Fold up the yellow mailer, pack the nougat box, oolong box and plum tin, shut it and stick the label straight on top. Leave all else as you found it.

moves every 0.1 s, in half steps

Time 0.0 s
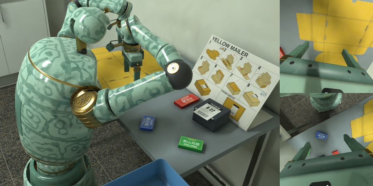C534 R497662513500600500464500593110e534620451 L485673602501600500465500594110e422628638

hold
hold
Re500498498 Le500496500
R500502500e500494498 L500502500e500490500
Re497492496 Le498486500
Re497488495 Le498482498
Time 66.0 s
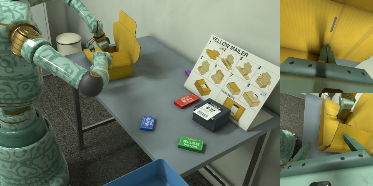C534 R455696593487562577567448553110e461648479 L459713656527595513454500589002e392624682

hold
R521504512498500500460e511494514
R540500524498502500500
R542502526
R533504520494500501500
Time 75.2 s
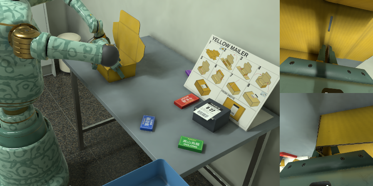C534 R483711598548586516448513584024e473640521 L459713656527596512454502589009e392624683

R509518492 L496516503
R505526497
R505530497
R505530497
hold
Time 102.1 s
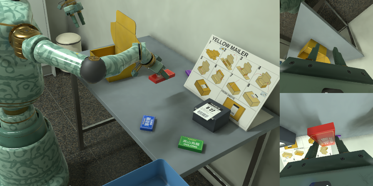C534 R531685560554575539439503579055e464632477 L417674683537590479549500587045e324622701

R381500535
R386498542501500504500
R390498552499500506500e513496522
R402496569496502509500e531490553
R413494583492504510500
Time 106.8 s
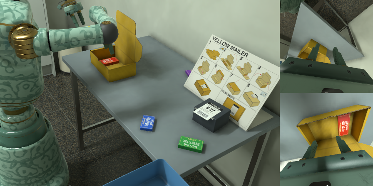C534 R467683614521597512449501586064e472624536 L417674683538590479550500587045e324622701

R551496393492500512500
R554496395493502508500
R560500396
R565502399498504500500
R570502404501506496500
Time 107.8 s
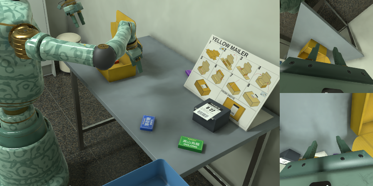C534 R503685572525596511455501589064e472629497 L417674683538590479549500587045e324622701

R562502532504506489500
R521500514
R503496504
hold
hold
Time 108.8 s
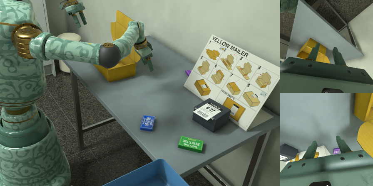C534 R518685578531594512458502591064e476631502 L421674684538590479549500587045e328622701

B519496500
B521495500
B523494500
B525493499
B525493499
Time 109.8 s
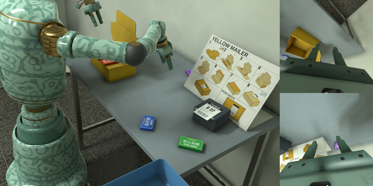C534 R542685583531594512458502591064e500631508 L445674689537590479550500587045e352622707

B515496500
B512497500
B508498500
hold
hold
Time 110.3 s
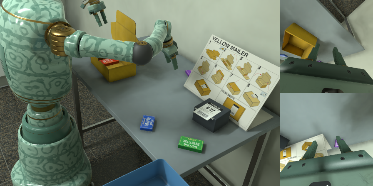C534 R548685585531594512458502591064e506631509 L451675691537590479550500587045e357622708

hold
hold
hold
R519510531503504493514
R537518562505508487500
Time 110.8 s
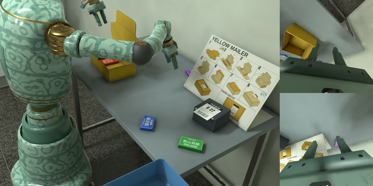C534 R549686587533594513460502591069e506631511 L450674691538590479550500587045e357622708

R545524577507508482500
R547526576508508480500
R549530569510510478500
R552536565510510478500
R557540560509510474500
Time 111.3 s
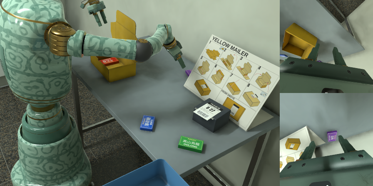C534 R562694605549586515468502595078e506638530 L450674691537590479550500587045e357622708

R560544551510510471500
R560550543510508469500
R559556537510506469500
R552564526509502476500
R544566515507500482500
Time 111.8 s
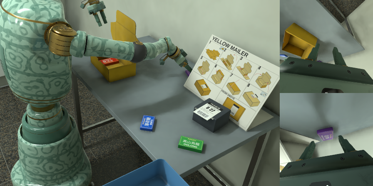C534 R577708616569570518474501597078e500650548 L450674691537590479550500587045e357622708

R526542507502500489500
R509516502
hold
hold
R498498500
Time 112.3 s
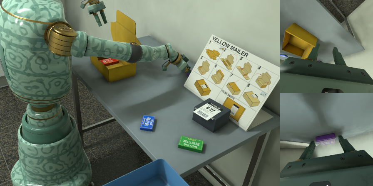C534 R580714617572567518474501597078e497653554 L450674691538590479550500587045e357622708

hold
R500498498500500500474
hold
hold
hold
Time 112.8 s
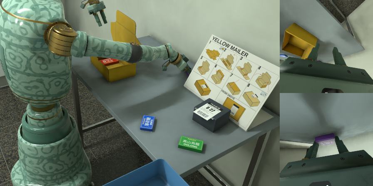C534 R580714617572567518474501597054e497653554 L450674691537590479550500587045e357622708

hold
hold
R489474498500500502500e516480478
R472432494498500509500e534456446
R453406481496498519500e542440426
R436406466490492531500
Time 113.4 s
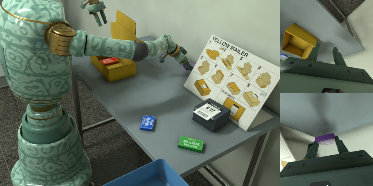C534 R573700615565574518473501596054e502646545 L450675691537590478550500587045e357622708

R426418448487486537500
R423434432485482538500
R418450421487480533500
R413460418489482527500
R409470417490484522500e497468407
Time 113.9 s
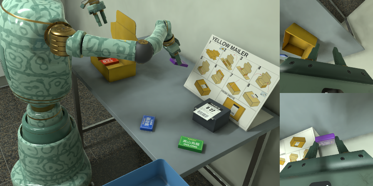C534 R552686596539591517458501591054e507635521 L450674691538590478550500587045e357622708

R407476417490486520500
R404480420492490518500
R401486427493492514500
R396490432494494511500
R392494435494496511500
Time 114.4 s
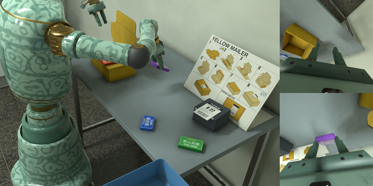C534 R527682577527595514451501587054e503629499 L450674691537590478550500587045e357622708

R391496439494498509500
R390496443494498509500
R390496470496498509500
R392496512497498507500
R401498553
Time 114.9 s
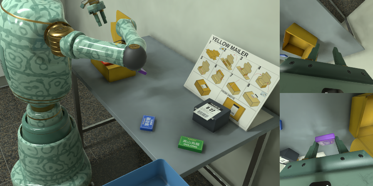C534 R499681571521597511449501586054e500626491 L450674691538590479550500587045e357622708

R414500579
R423500592500500500500
R426500595502500498500
R428502597505498495500
R435508601507498492500
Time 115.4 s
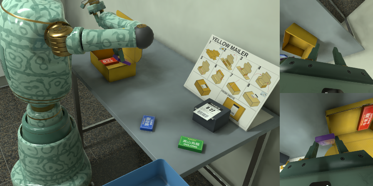C534 R479682596524596513449501586054e507620525 L450674691537590479550500587045e357622708

R447526597507500492500
R462552583507500492500
R477552558505500495500
R489528527
hold
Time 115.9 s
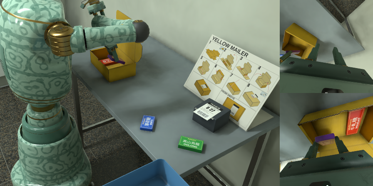C534 R472691611529595516449501586054e503625549 L450674691537590479550500587045e357622708

hold
hold
hold
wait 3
R500524500
R504548499
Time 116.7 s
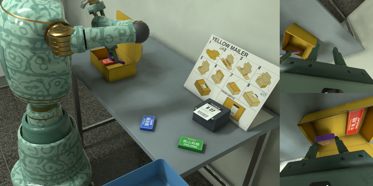C534 R472693611529594516449501586054e503627548 L450674691538590479550500587045e357622708

R504558497e499554496
R505556497
R502552498
R500546500
R500544500
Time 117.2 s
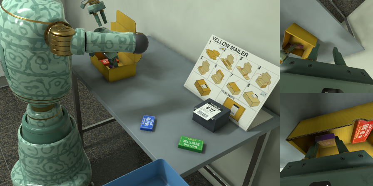C534 R473708611529594516449501586055e503639548 L450674691538590479550500587045e357622708

R500544498500502500500
R500528498
hold
R500500500
hold
R500500500500500500509
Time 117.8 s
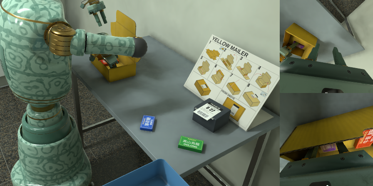C534 R473713611529594516450501586055e502643548 L450674691538590479550500587045e357622708

hold
hold
hold
R498490498
R498450498
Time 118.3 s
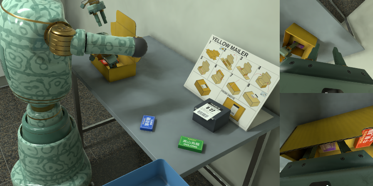C534 R473712611529594516450501586064e502643548 L450674691537590479550500587045e357622708

R497404496
R491382488
R490386471
R502412440498496502500
R520444412496492503500e518464402
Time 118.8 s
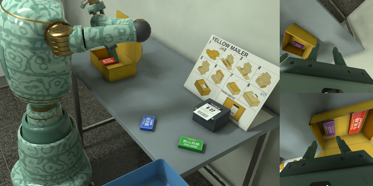C534 R472687605528594516449501586064e505622542 L450675691538590478550500587045e357622708

R544472399495488503500e517498368
R563488399493486504500
R571496399491484508500
R573498401489484508500
R573500401493484506500
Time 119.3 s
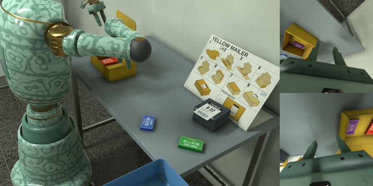C534 R490683576520597514436502577064e504624504 L450674691538590479550500587045e357622708

R573498401494486501500
R573498401496486501500
R574498403494484501500
R574498403493484504500
R573498401493484504500
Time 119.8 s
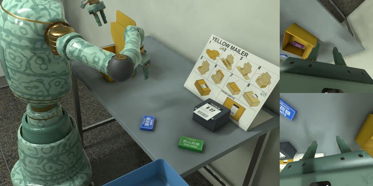C534 R509683550515598512426503567064e488628474 L450674691538590478550500587045e357622708

R571500401493484504500
R569502400493484504500
R569502398493484504500
R566504396493484504500
R564506397493484504500
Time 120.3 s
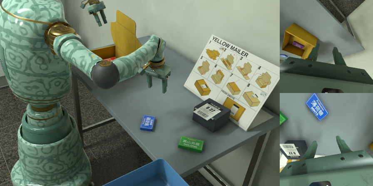C534 R526684526509599509418503556064e477628463 L450674691538590479550500587045e357622708

R562504397493484504500
R562506395493484504500
R564506395493484504500
R566504396493484504500
R564506397491484504500
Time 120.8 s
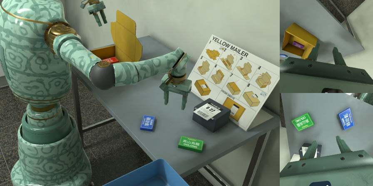C534 R544685495503600504409501542064e476628462 L450674691538590479550500587045e357622708

R565510399491482504500
R561518401493484504500
R549548420495488503500e533508532
R535574444494490501500
R521554471
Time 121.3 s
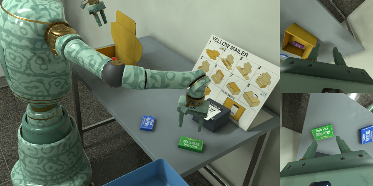C534 R556697474498600500405498531064e484631469 L450674691537590479550500587045e357622708

R509522492
hold
hold
hold
hold
hold
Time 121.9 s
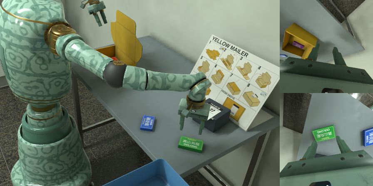C534 R557698474499600499405500531064e485632471 L450674691537590479550500587045e357622708

R498500502
hold
hold
hold
R500498500500500500540
R500498500500500500540
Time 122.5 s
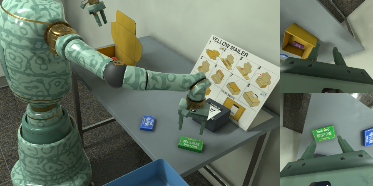C534 R557698474499600499405500531072e485632471 L450674691537590479550500587045e357622708

R500500500500500500538
hold
hold
hold
R502516500
R507548496500498500500
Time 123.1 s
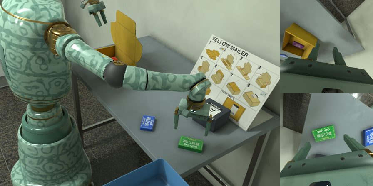C534 R557699474499600499405500531110e486632471 L450674691538590479550500587045e357622708

R511572496
R509582496500498500500
R504562497500498498500
R500530498
hold
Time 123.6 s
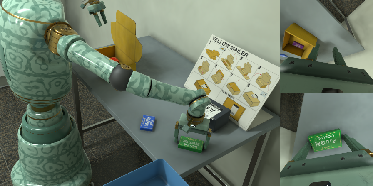C534 R559715474499600499404500529110e489639476 L450674691537590479550500587045e357622708

hold
hold
R500498500
hold
R500496500
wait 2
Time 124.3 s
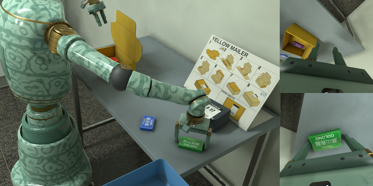C534 R559715474499600499404500529110e489639476 L450674691537590479550500587045e357622708

hold
R500500498500500500482
hold
hold
hold
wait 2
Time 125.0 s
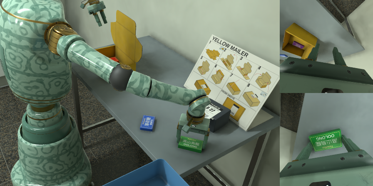C534 R559715474500600499404500529094e489639476 L450674691537590479550500587045e357622708

R500468500
R498416502
R498376500
R498364498
R498394498
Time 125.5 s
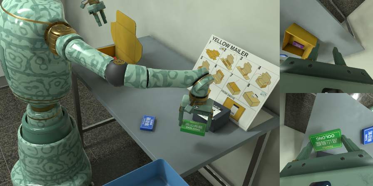C534 R559690474500600499404501529094e487631472 L450674691538590479550500587045e357622708

R498448500
R500486500
hold
hold
B496500500
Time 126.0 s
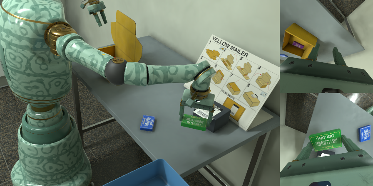C534 R559686474500600499404500529094e486630472 L450674691537590479550500587045e357622708

B484498500
B468497500
B455496500
R493496495 B449495500
B451495500
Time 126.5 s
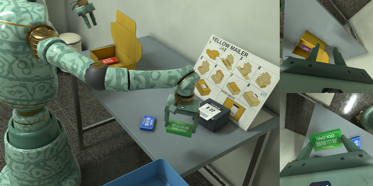C534 R544686464500600499404500529094e472630462 L435674681538590479550500587045e343622699

B461496500
B475498500
hold
hold
hold
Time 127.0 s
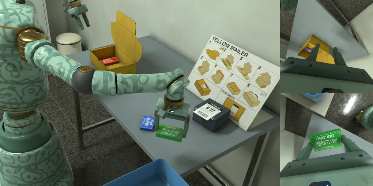C534 R535686458499600499404500529094e462630456 L426675675537590479550500587045e333622693

hold
hold
hold
hold
hold
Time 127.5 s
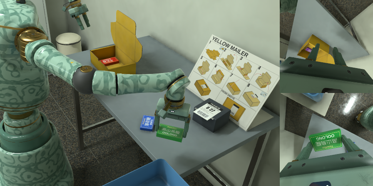C534 R535686458499600499404500529094e462630456 L426674675537590479550500587045e333622693

hold
R477496546500494500500
R458494594500486500500
R446492615500484500500
R446494615500484500500
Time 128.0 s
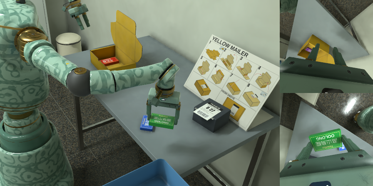C534 R527685477500600498402501521094e458629452 L426674675537590479550500587045e333622693

R446496613502482502500
R446494613502482502500
R446494615500484502500
R447494617500484502500
R448494615502484502500e529494531
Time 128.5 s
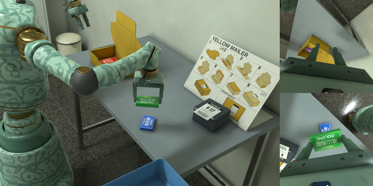C534 R513684507500600498400500506094e461630455 L426674675537590479550500587045e333622693

R448492615502482502500
R446492615500482500500
R446494615500484500500
R448496613502484502500
R448496613502482502500
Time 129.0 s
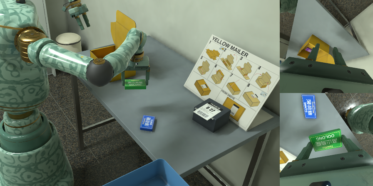C534 R500683537500600499400500490094e471629468 L426674675537590479550500587045e333622693

R448498613500482500500
R448500613500484500500
R448502613502484502500
R448502613502484502500
R448502613500484500500
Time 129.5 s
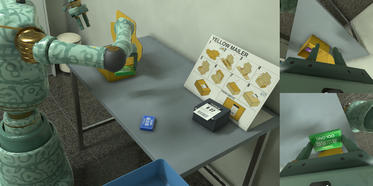C534 R486684567500600499403500475094e481629492 L426674675537590479550500587045e333622693

R450502613500484500500
R450500613502484500500
R450500613502482500500
R448502613502482500500
R448502613502484500500
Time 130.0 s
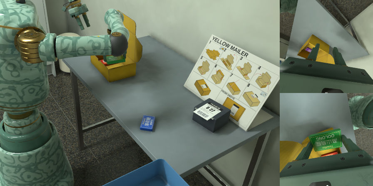C534 R473684597501600498408500460094e482629523 L426674675537590479550500587045e333622693

R450502613502484500500
R454506612502484500500
R475526605502486500500
R499542592502490500500
R507534554502494500500
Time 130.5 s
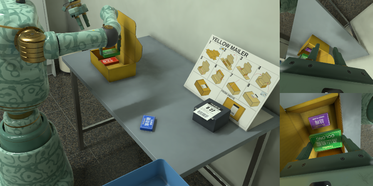C534 R465691624500600498414499450094e471633551 L426675675537590479550500587045e333622693

R506514517
R504500499
hold
hold
hold
hold
